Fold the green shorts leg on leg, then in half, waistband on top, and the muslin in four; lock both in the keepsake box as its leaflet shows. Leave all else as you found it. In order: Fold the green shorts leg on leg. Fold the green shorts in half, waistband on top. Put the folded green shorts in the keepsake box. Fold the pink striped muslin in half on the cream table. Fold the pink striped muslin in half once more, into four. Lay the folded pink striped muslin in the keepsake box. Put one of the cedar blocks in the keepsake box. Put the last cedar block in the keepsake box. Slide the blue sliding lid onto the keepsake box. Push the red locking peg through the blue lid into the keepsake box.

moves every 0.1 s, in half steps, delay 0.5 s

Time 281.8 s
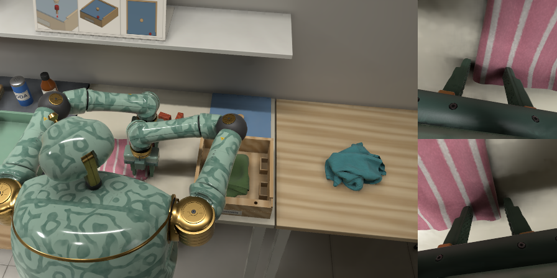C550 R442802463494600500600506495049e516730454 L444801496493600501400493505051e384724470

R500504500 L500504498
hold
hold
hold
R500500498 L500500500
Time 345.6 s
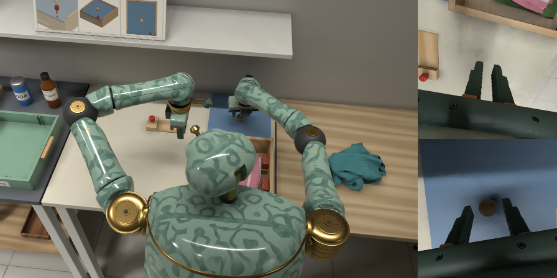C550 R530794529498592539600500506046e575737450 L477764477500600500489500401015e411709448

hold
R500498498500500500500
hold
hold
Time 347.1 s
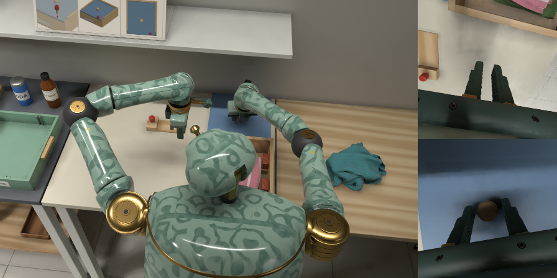C550 R530800530497592539600500506039e573741449 L477764477500600500489500401015e411709448

hold
hold
R500498500500500500490
R500498500500500500490
R500498500500500500490
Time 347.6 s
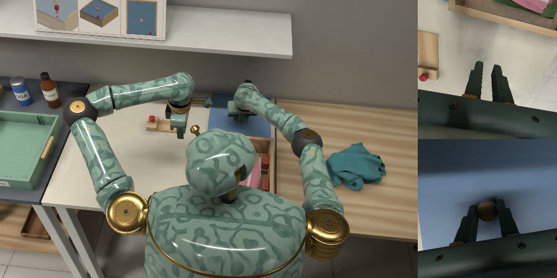C550 R530800530497592539600500506029e573741449 L477764477500600500489500401015e411709448

hold
hold
hold
hold
hold
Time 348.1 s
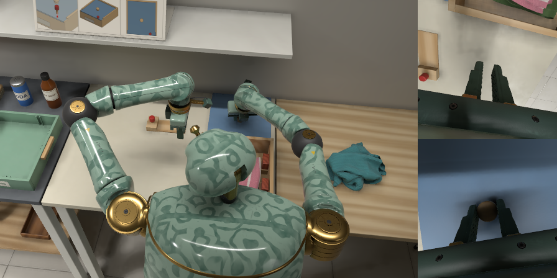C550 R530800530497592539600500506029e573741449 L477764477500600500489500401015e411709448

R499490496
R499482494
R499474494
R499472492
R499468494e508476501
R499466494
R499464496
R499466496
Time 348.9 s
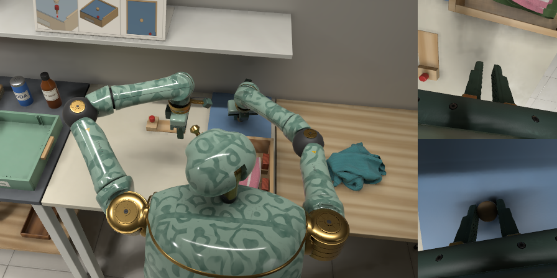C550 R530798529498592539600500506029e574740449 L477764477500600500489500401015e411709448

R499464496
R499464496
R499466496
R499466496
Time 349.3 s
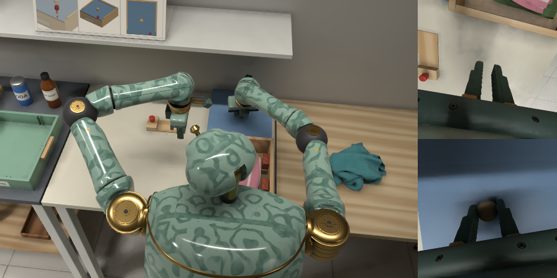C550 R530792528497592539600500506029e576736450 L477764477500600500489500401015e411709448

R500468498
R500470498
R500474498
R500476498
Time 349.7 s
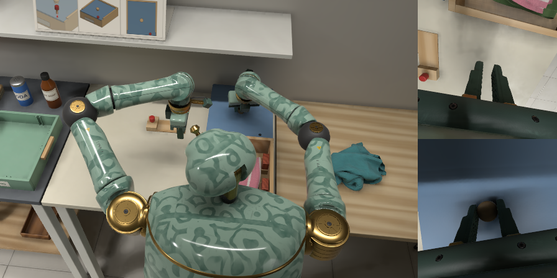C550 R530785528498592539600500506029e577733450 L477764477500600500489500401015e411709448

R500484498
hold
hold
hold
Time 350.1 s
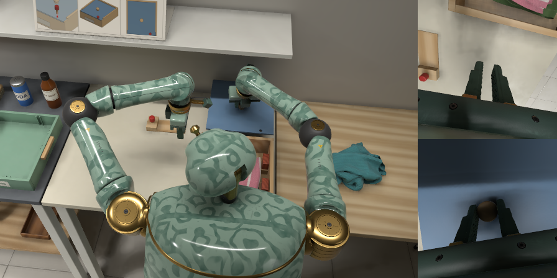C550 R530779527497592539600500506029e577730449 L477764477500600500489500401015e411709448

R498490484 L500498502
R496482470 L501500506
R497480460 L503500506
R496484454 L503500506
R495486450 L503500508
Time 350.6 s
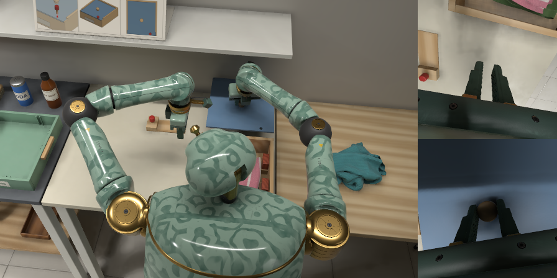C550 R530777527497592539600500506029e577728449 L477764477500600500489500401015e411709448

R493488444e531478492 L501500510
R492492441e531476490 L501500510
R493494434 L503500510
R493494434 L503500510
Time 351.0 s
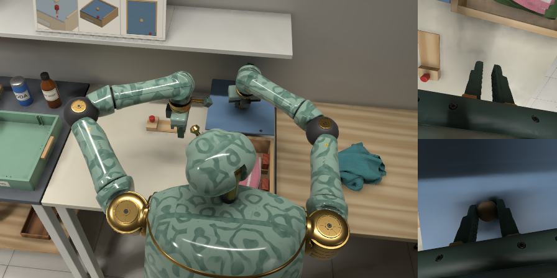C550 R529774521498592539600500506029e581726449 L477764478500600500489500401015e412709449

R493496432 L503502510
R491498433500500500500 L501502510
R491498431 L502502512
R491498431 L504500512
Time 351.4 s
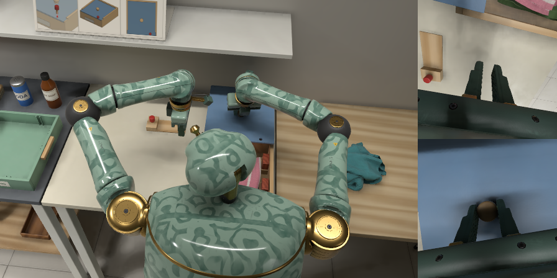C550 R528773510498592539600500506029e588722447 L478764480500600500489500401015e413710449

R493498430 L503500510
R493500432 L503502510
R491500435 L501502510
R491500435 L502500512
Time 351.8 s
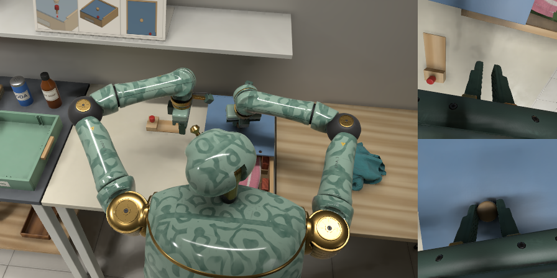C550 R526772496498592539600500506029e594718445 L478765483500600500489500401015e414710450

R492498437 L503500510
R494500438 L503502510
R494500442 L501500508
R493500446 L501500508
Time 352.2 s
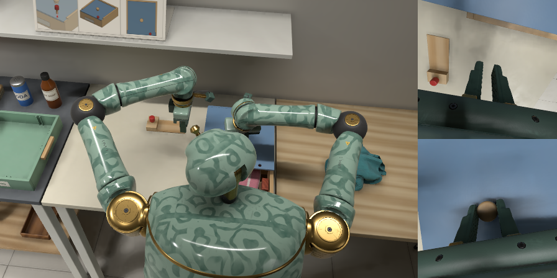C550 R525772481498592539600500506029e596714443 L479765486500600500489500401015e416711451

R493500450 L503500508
R494502452 L503502508
R495502458 L501500506
R497500474
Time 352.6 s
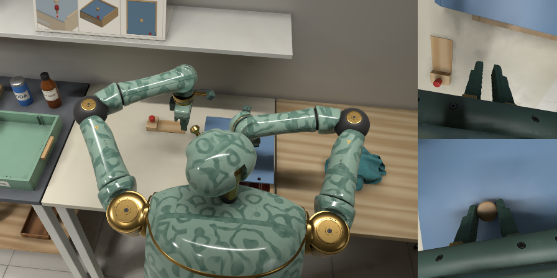C550 R524773468498592539600500506029e596710442 L480766488500600500489500401015e417711452

L500498500
hold
hold
hold
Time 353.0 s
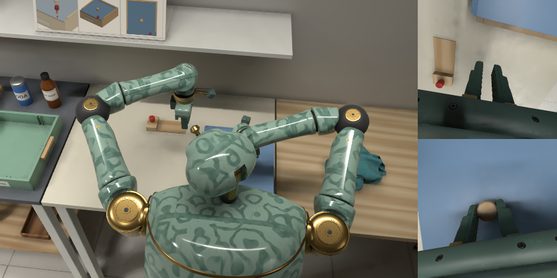C550 R522773458498592539600500506029e595706441 L480766490500600500489500401015e418712453

B493500500
B481500500
B467500500
B456500500
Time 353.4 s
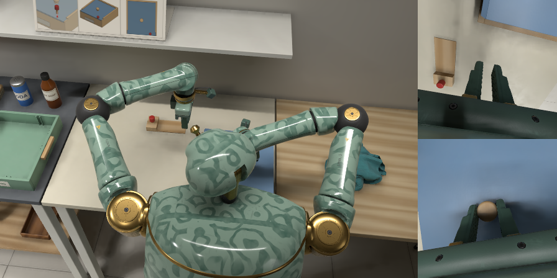C550 R522774456498592539600500506029e594705441 L480766490500600500489500401015e418712453

B447500500
B440500500
B436500500
R499496494 B435500500
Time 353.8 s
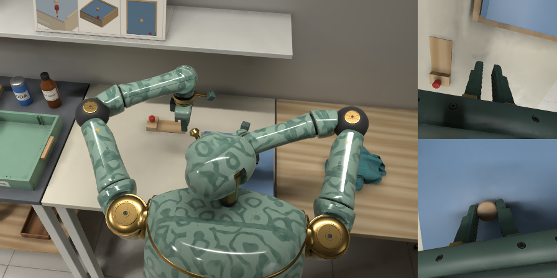C550 R522774452498592538600500506029e593705437 L480767486500600500489500401015e418712450

B438500501
B444500501
B452500500
B463500500
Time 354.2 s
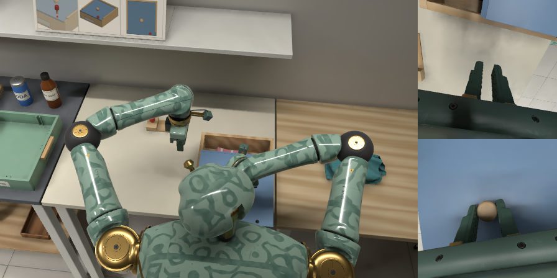C550 R519774429498592539600500506029e591705416 L477766463500600500489500401015e416712429

B475500500
B489500500
hold
hold
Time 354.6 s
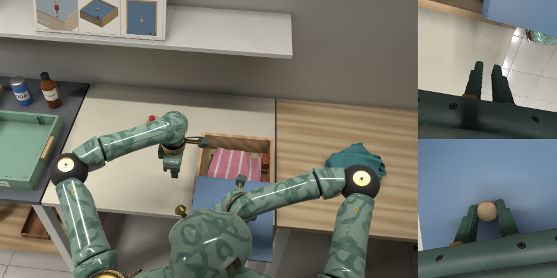C550 R516773403498592539600500507029e588705390 L474766437500600500489500401015e413712402

hold
hold
hold
R500498500
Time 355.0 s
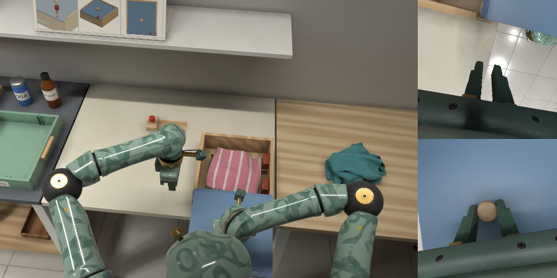C550 R515773394498592539600500507029e587705379 L473766428500600501489501401015e411712391

hold
hold
R500500498 L508502513
R500504498 L516506530
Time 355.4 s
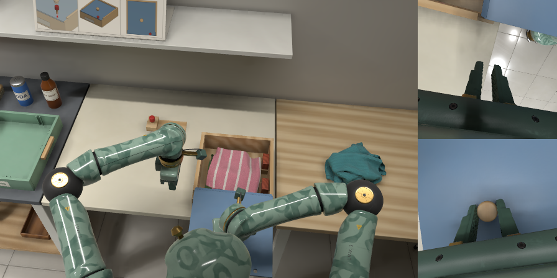C550 R515773394498592539600500507029e587705379 L473766428500600500489500401015e411712391

R502508500 L522508542
R502508500 L524508545
R500508498 L527508549
R500508498 L527508553
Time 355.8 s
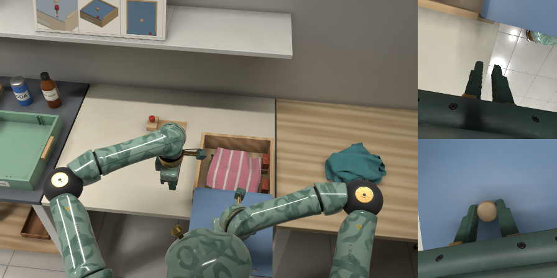C550 R515773394498592539600500507029e587705379 L473766429500600500489500401015e411712391

R502510498 L527510553
R502508498 L527510549500502500500
R500506498 L524508541
R500504500 L519506534
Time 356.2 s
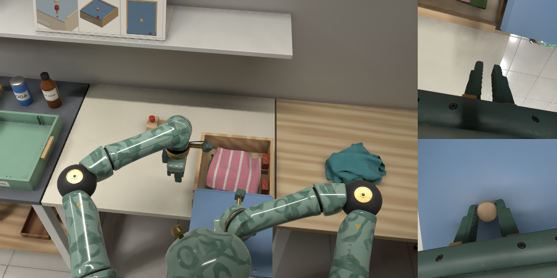C550 R515775395498592539600500506029e587706380 L478768438500600500489500401015e419714395

R500502500 L511502521
R500500498
hold
hold
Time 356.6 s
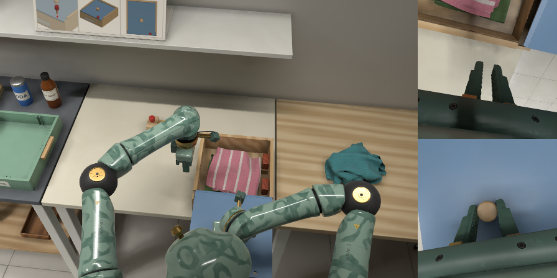C550 R516778395498592539600500506029e587707380 L483770449500600499488499401015e431718399

R497500496
R495502495
R495506495502502500500
R497506496
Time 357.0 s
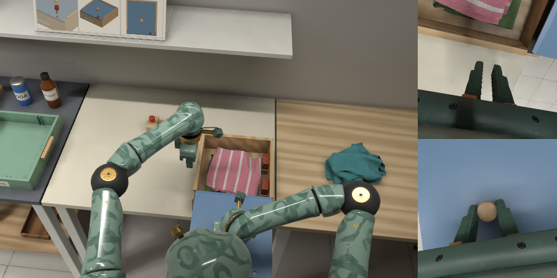C550 R516779395498592539600500507029e586708380 L485771453500600500488500401015e437719400

R500508498
R500508498
R500508498
R500506498
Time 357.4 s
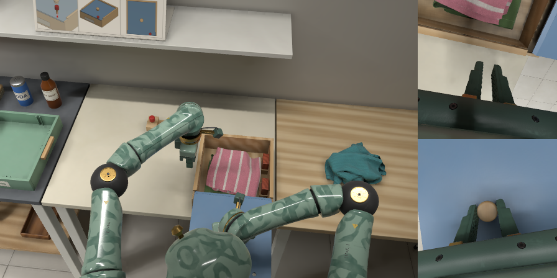C550 R515779394498592539600500506029e586708381 L485771453500600500488500401015e437719400

hold
hold
R500498498
hold
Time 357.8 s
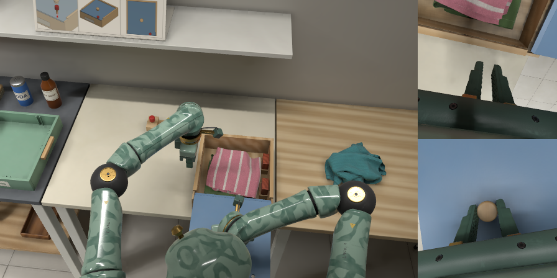C550 R515781394498592539600500506029e585709381 L485771453500600500488500401015e437719400

hold
R500500500
R500502500
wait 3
R501498504
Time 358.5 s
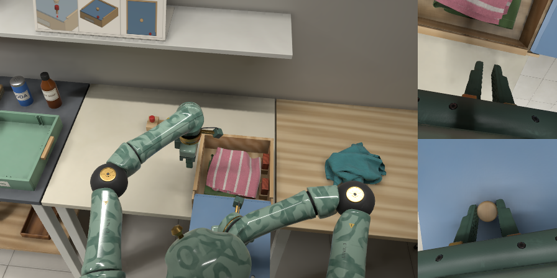C550 R515782394498592539600500506029e584710382 L485771453500600500488500401015e437719400

R501498510
R501498510
hold
hold
R500498498
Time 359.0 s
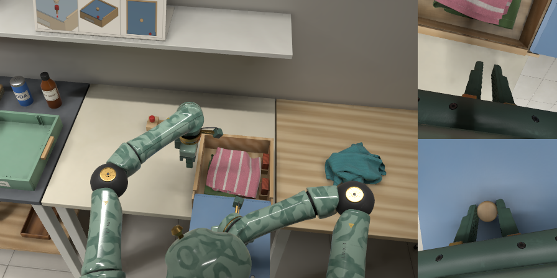C550 R515783394498592540600500506029e584710382 L485771453500600500488500401015e437719400

R500498500
R501498506
R502498512
R501498510
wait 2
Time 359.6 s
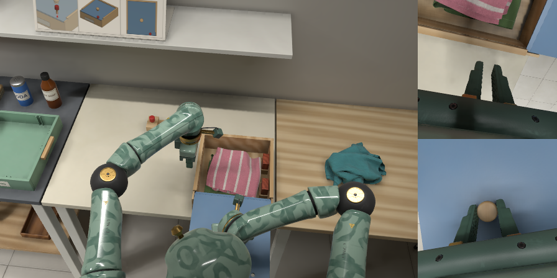C550 R515783396498592539600500506029e585711382 L485771453500600500488500401015e437719400

hold
R501498510
R503498520
R502496516
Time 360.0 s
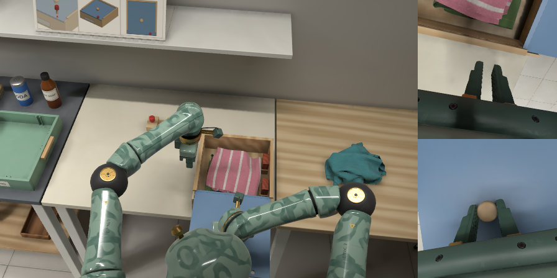C550 R515783398498592539600500506029e586712382 L485771453500600500488500401015e437719400

hold
hold
hold
R500498498
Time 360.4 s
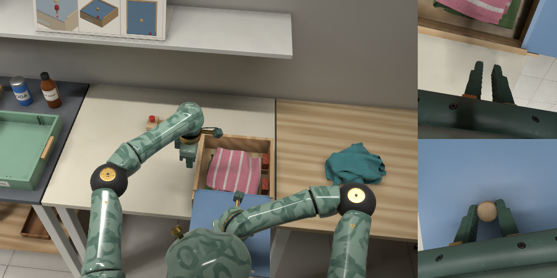C550 R515783399498592539600500506029e586712382 L485771453500600500488500401015e437719400

R500498500 L500498500
R501496510 L495496505502500498500
R503496522 L487496508506500497500
R502496532 L481496511506500497500
R503496536 L479496513505500495500
R505496538 L480494515507500495500
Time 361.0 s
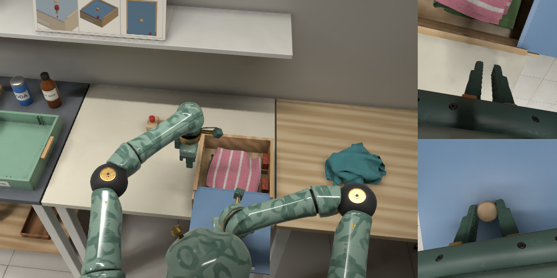C550 R515783401498592539600500506029e586713382 L485771453500600500488500401015e437719400

R505496540 L478494515507500495500
R505494542 L476492515507500493500
R505496542 L476494515507500493500
R505496540 L478494513507500495500
